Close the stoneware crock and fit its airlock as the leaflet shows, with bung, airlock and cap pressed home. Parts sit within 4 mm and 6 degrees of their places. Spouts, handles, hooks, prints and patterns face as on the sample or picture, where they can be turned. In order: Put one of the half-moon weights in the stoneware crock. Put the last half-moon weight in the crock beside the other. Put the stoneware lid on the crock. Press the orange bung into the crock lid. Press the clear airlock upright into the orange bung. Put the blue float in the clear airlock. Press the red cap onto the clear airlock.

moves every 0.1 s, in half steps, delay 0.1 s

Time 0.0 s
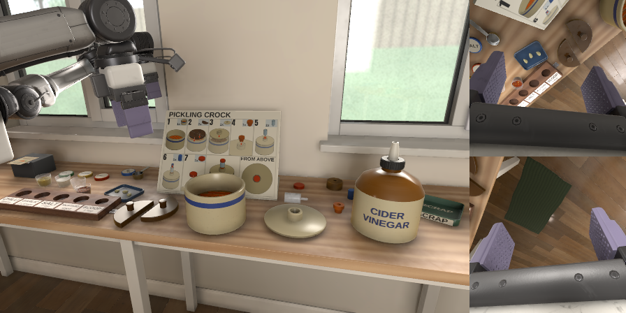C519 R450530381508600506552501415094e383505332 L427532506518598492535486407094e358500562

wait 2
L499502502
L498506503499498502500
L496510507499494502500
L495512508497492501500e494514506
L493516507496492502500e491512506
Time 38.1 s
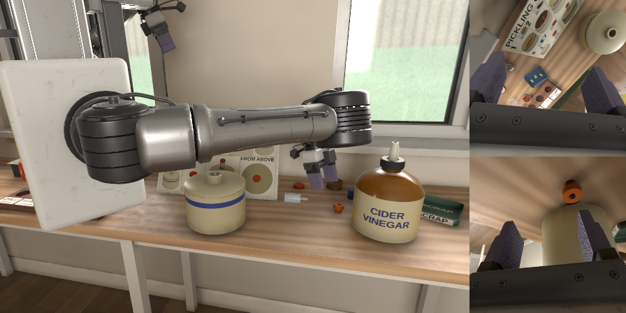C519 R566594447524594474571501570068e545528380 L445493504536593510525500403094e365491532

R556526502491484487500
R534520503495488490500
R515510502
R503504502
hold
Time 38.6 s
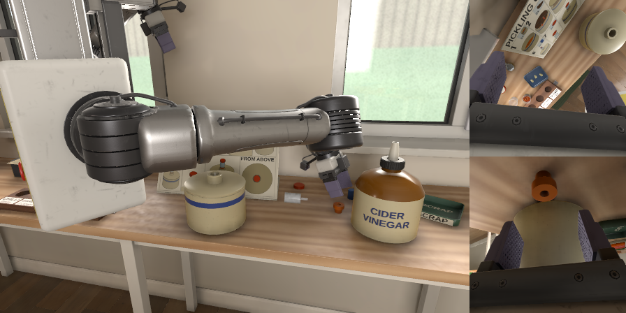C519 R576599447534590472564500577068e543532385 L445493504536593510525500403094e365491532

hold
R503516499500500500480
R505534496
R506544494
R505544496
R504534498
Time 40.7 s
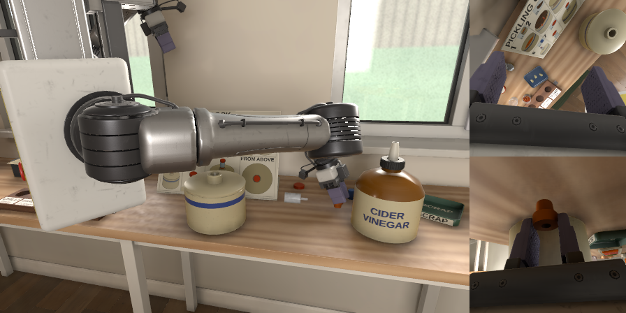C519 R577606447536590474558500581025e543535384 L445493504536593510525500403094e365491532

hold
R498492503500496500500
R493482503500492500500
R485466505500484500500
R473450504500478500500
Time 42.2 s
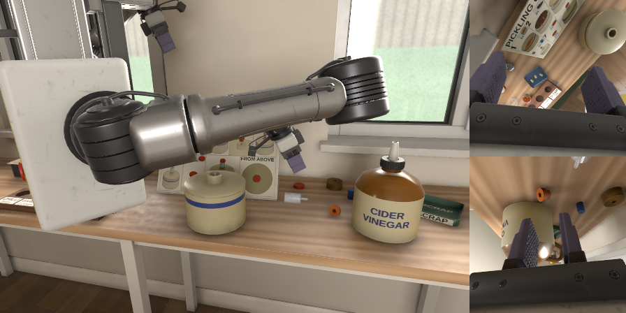C519 R540577448545589503494500600029e546514372 L445493504536593510525500403094e365491532

R402476497499460502500
R402478497500462500500e490474520
R402480497500462500500
R401482496500460500500
R401486496499460502500
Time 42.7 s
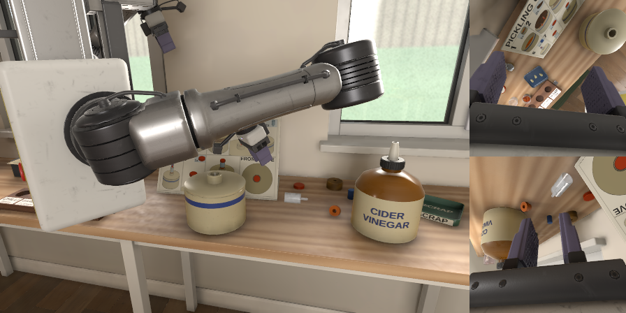C519 R515571447541589519459500591029e544508376 L445493504536593510525500403094e365491532

R401490496499460502500
R405496497500462500500
R412502496500466500500
R429508495500472500500
R450510497500478500500
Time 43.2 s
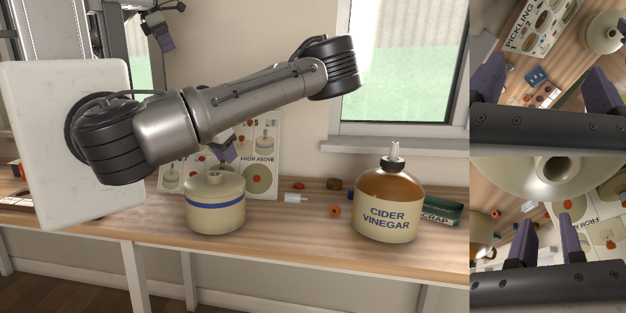C519 R489568446532589532430500571029e540506387 L445493504536593510525500403094e365491532

R472512499499486502500
R490512501
R500508500
hold
hold
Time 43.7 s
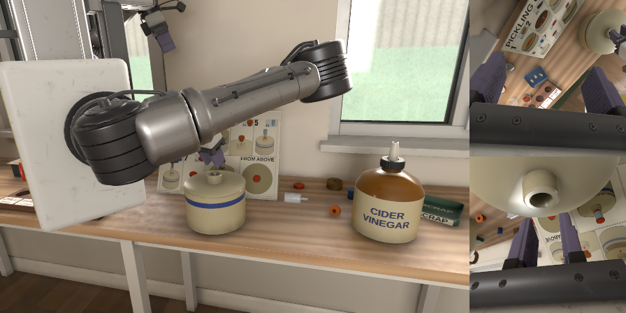C519 R482571445528589535422500563029e538508392 L445493504536593510525500403094e365491532

R510496499497500501500
R523494498493500503524
R544494497489500507500
R564500496482498510500 L502500501
R585510493476498511500e525502431
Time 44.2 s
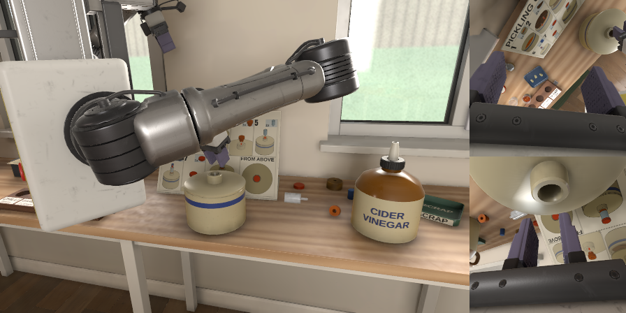C519 R485570445527591532422501563029e540507386 L445493504536593510525500403094e365491532

R598522491476498511500e521506433
R605530491477498509500e519516441
R607536492479496508500
R604538493481496504500
R604540493483496504500
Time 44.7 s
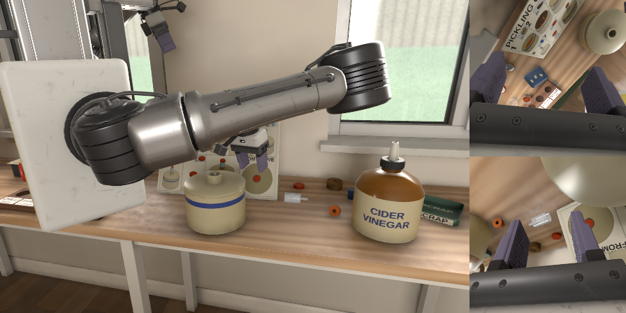C519 R513576443517598511421507560053e546511370 L445493504536593510525500403094e366491532

R604542493487496501500
R604544493488496500500
R603546494490496496500
R602546496493494496500
R600550495494494494500
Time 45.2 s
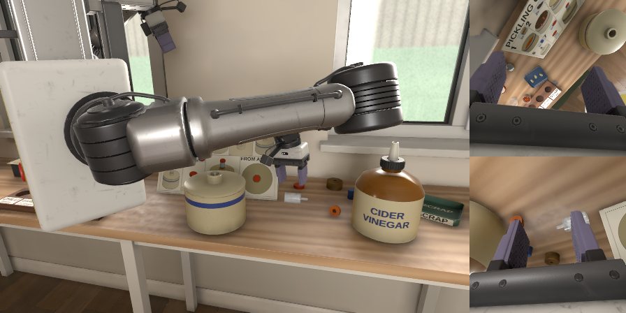C519 R540588441515599499418513556053e548518364 L445493504536593510525500403094e366491532

R596552495498496492500e502526501
R583554496501496491500e501524503
R568548498501496491500
R546538498502498494500
R526524500503498495500
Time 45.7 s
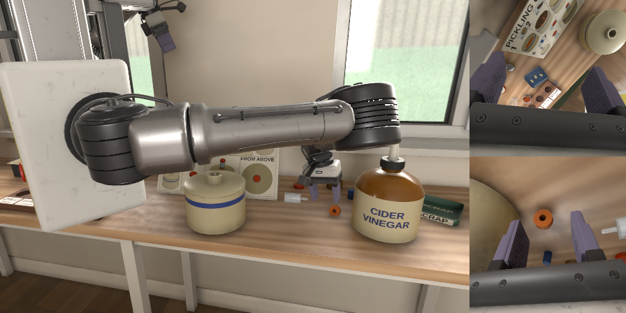C519 R562600439519598498417518553053e548526365 L445493504536593510525500403094e366492532

R512512500
hold
R499500502
hold
hold
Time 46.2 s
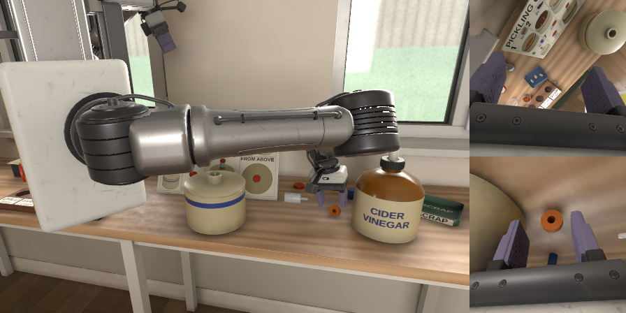C519 R568605439522597499417519552053e548528365 L445493504536593510525500403094e366491532

hold
R503516502500498500497
R505530503
R506538502
R507534500500500500496
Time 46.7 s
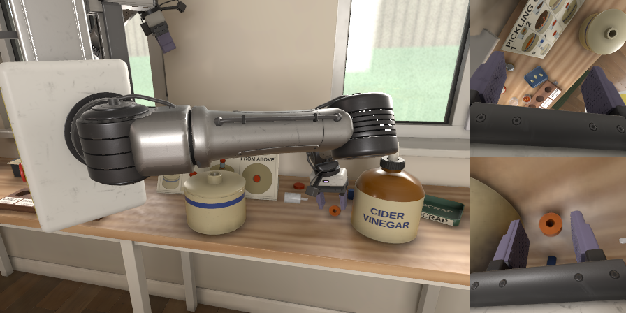C519 R568608440522597499416519551050e548530366 L445493504536593510525500403094e366492532

R506528499
R503520499
hold
hold
R500500500500500500497
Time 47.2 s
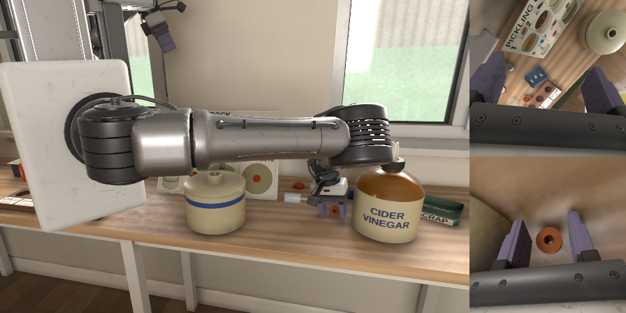C519 R569614440522598499416519551046e548534367 L445493504536593510525500403094e366492532

hold
R500500500500500500497
hold
R500500500500500500497
hold
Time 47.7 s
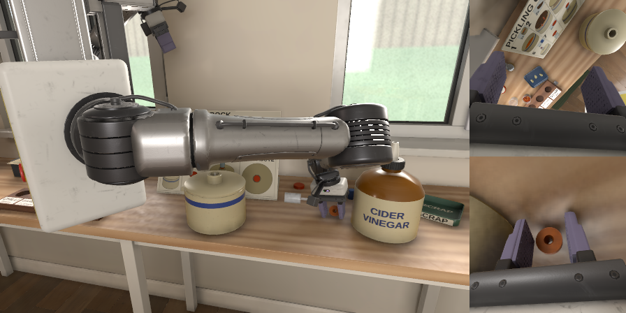C519 R569614440522597500416519551040e548534367 L445493504536593510525500403094e366492532

R500500500500500500497
hold
R500500500500500500497
hold
R500500500500500500497
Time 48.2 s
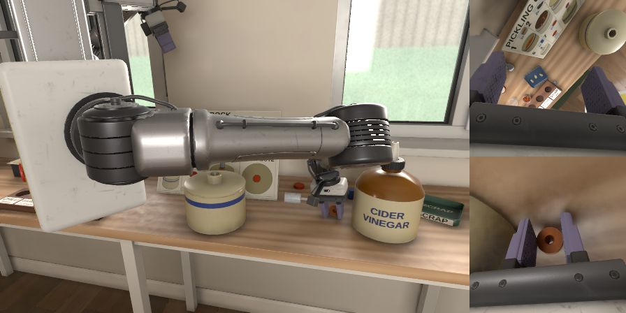C519 R569614440522597500416519551032e548534367 L445493504536593510525500403094e366492532

hold
R500500500500500500497
R500500500500500500497
R500500500500500500497
R500500500500500500497
R500500500500500500497
hold
R498492499497502501497
R494482498495506504500
R488466500492512509500
R481454500488518511500
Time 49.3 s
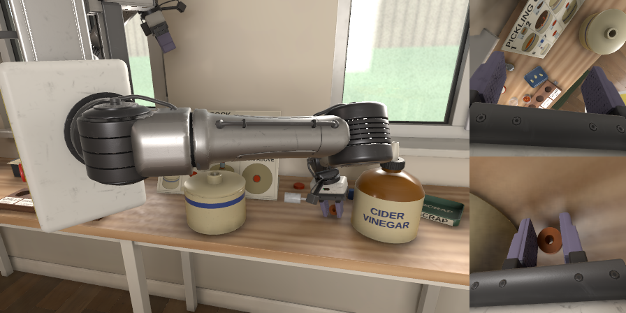C519 R568612440521598497417519553029e548533367 L445493504536593510525500403094e366492532

R472442499486522515500
R463438498484524518500
R456438498483526520500
R451440499483528523500
R445444501485528524500
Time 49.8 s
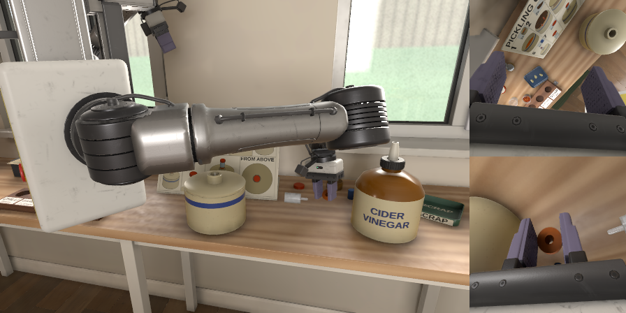C519 R560598439505598482427516566029e547526371 L445493504536593510525500403094e366492532

R441448500486528522500
R436450500488528523500e497478508
R432454502488528523500
R431460504489528524500
R429464504491528525500
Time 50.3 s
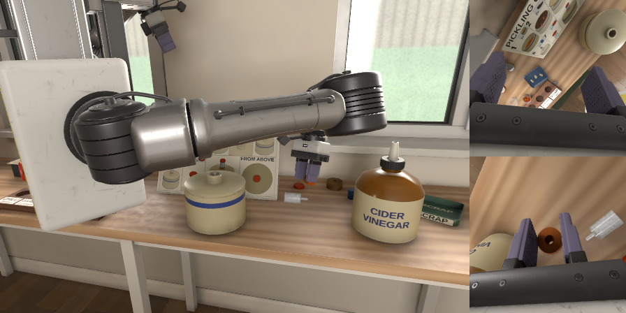C519 R544584439479594472443511581029e546520373 L445493504536593510525500403094e365491532

R427464503493530526500
R425466502493530526500
R424470504493528526500
R424474504495528527500
R423476506497530527500e504504483
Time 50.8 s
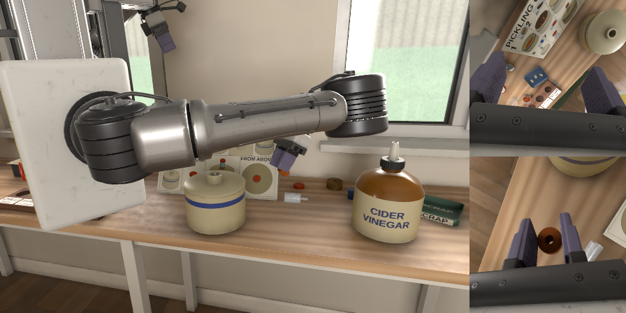C519 R525574440451584475464507593029e547521371 L445493504536593510525500403094e365491532

R423476506497530527500
R423478506500530526500
R422480507500530526500
R422482507502530527500
R422486507503530528500
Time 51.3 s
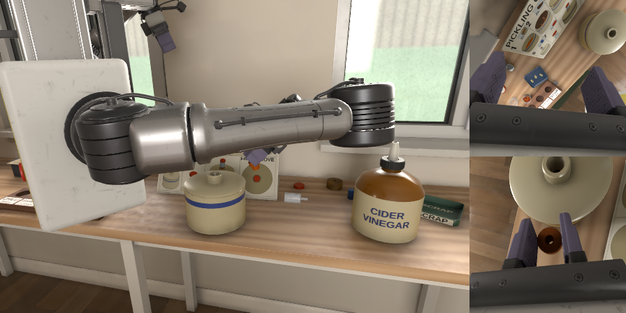C519 R504568442428569490490503599029e548524366 L445493504536593510525500403094e366491532

R423492506504530527500
R425496507506530525500e502524478
R435502506505528522500e501526479
R449506506504524519500e500528486
R466510505505518515500e500528486
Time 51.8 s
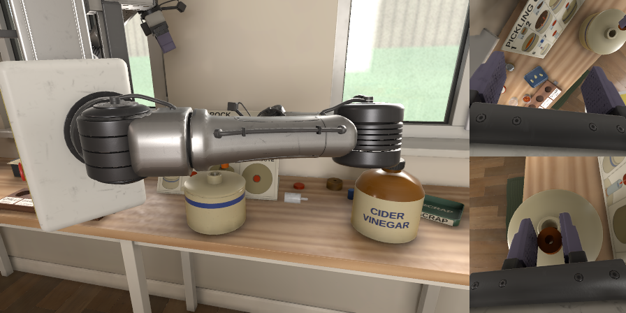C519 R485566443415552511513501599029e549531361 L445493504536593510525500403094e365491532

R479510503504510509500e499520494
R490510501502504504500e498514499
R497510501
R500508500
hold
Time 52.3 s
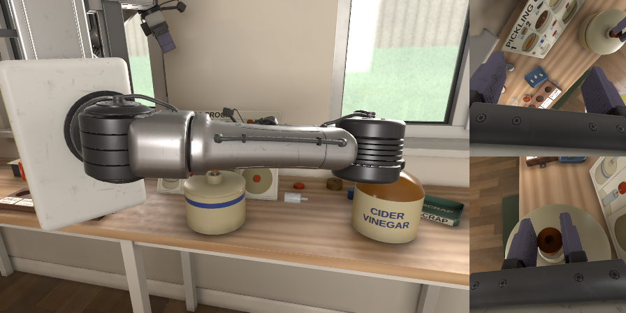C519 R479569444413543522524500597030e549536359 L445493504536593510525500403094e365491532

hold
hold
R500504500500500500490
R499508497
R498512496
R498514499
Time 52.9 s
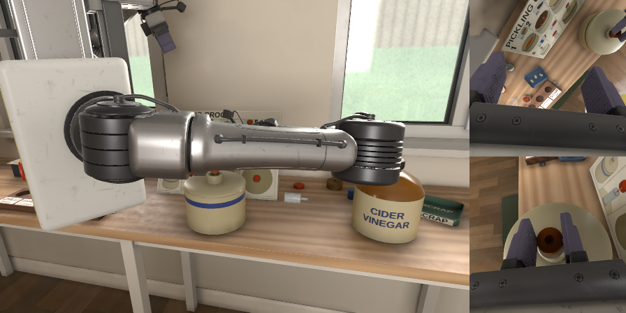C519 R479570444413543522524500597031e548537359 L445493504536593510525500403094e365491532

R500518500
R502522501
R500528500
R498530499
R498536499
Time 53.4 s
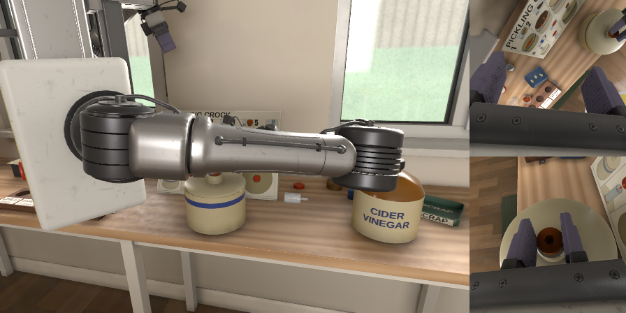C519 R479573444412542522524500597031e548539359 L445493504536593510525500403094e365491533

R498538499
hold
R497534501
hold
hold
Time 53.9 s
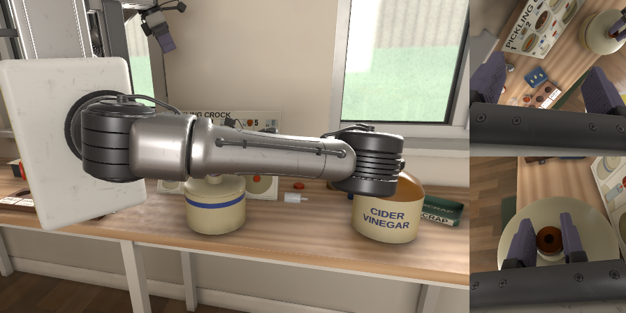C519 R479575444412541522524500597030e548541358 L445493504536593510525500403094e365491533

R496520500
R496508500
R497502501
R497498501 L498498499
hold
R498496499
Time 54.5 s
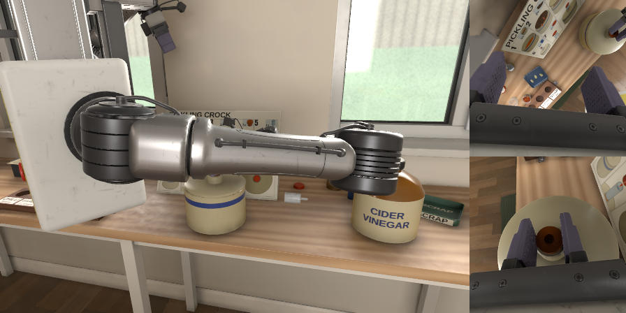C519 R479575444413543522525500597030e548540359 L445493504536593510525500403094e365491532

hold
hold
R502498501500500500516
hold
R500500500
hold
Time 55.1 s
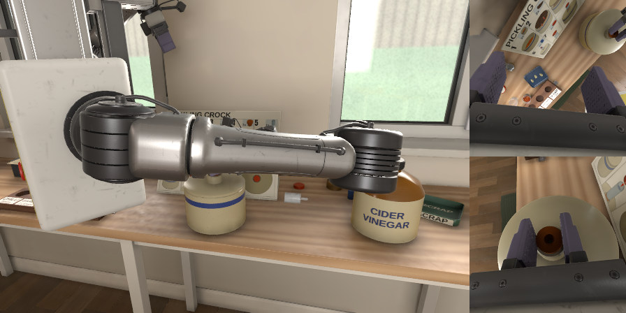C519 R478575444413544522524500597030e548540359 L445493504536593510525500403094e365491532

hold
hold
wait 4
R500502500
hold
R501502498
